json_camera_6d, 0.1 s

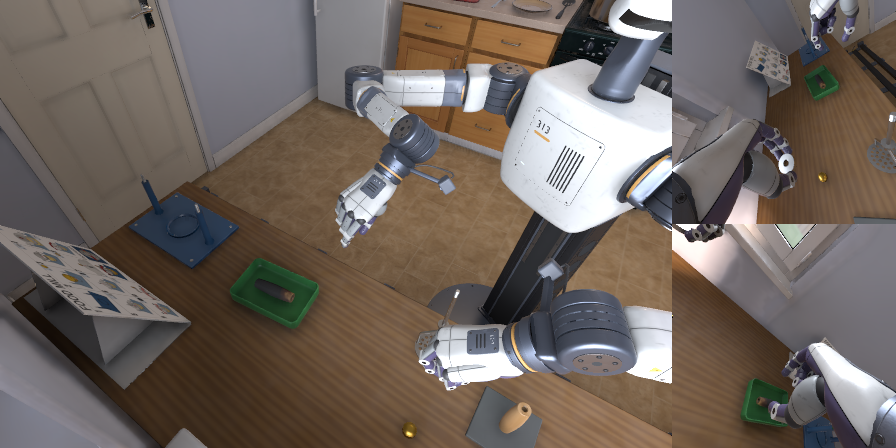R 39 24 772, -25 66 71, -65 42 -63, 26, tips 15 19 124, 15 76 125, 6 44 74, -10 41 66, -22 39 59. L 177 220 579, 0 68 73, 97 19 -18, 22, tips 15 -28 125, 24 -66 125, 6 -65 125, -10 -43 56, -22 -42 51. Base. Camera 854, 0 -69 -73
{"right": {"position": [0.039, 0.024, 0.772], "rotation": [0.714, 0.621, -0.325, -0.654, 0.424, -0.626], "gripper": 0.026, "thumb": [0.015, 0.019, 0.124], "index": [0.015, 0.076, 0.125], "middle": [0.006, 0.044, 0.074], "ring": [-0.010, 0.041, 0.066], "little": [-0.022, 0.039, 0.059]}, "left": {"position": [0.177, 0.220, 0.579], "rotation": [0.260, -0.704, 0.661, 0.966, 0.189, -0.179], "gripper": 0.022, "thumb": [0.015, -0.028, 0.125], "index": [0.024, -0.066, 0.125], "middle": [0.006, -0.065, 0.125], "ring": [-0.010, -0.043, 0.056], "little": [-0.022, -0.042, 0.051]}, "base": [0.000, 0.000, 0.000]}

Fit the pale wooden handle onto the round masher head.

{"right": {"position": [0.081, 0.011, 0.742], "rotation": [0.694, 0.576, -0.432, -0.697, 0.390, -0.601], "gripper": 0.026, "thumb": [0.014, 0.019, 0.124], "index": [0.015, 0.076, 0.125], "middle": [0.006, 0.044, 0.074], "ring": [-0.010, 0.041, 0.065], "little": [-0.022, 0.040, 0.059]}, "left": {"position": [0.178, 0.220, 0.579], "rotation": [0.260, -0.704, 0.661, 0.966, 0.189, -0.179], "gripper": 0.007, "thumb": [0.015, -0.038, 0.122], "index": [0.022, -0.061, 0.123], "middle": [0.006, -0.060, 0.123], "ring": [-0.010, -0.043, 0.056], "little": [-0.021, -0.042, 0.051]}, "base": [0.000, 0.000, 0.000]}
